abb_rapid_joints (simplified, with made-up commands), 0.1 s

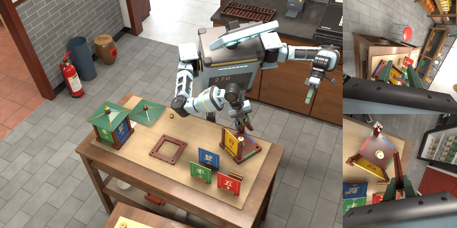R joints 102 17 -56 94 -101 98 -101, 519 -9 286, 17 36 -92, 10 92 38, 19. L joints 104 78 -55 119 -83 70 98, 482 316 346, 57 -41 -71, 57 -41 71, 40. Torso joints 451. Base. Camera 1670 -390 1609, -70 0 -72, 9 99 -9
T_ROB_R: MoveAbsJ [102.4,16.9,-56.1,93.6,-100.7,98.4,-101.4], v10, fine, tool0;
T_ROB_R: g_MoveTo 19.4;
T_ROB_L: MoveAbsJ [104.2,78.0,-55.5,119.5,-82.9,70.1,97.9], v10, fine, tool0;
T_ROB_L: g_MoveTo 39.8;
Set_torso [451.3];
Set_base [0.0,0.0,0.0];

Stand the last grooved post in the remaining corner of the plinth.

T_ROB_R: MoveAbsJ [103.5,14.3,-59.6,94.6,-104.7,97.1,-106.1], v150, fine, tool0;
T_ROB_R: g_MoveTo 0.0;
T_ROB_L: MoveAbsJ [104.2,78.0,-55.5,119.5,-82.8,70.1,97.8], v10, fine, tool0;
Set_base [-0.1,0.0,0.0];
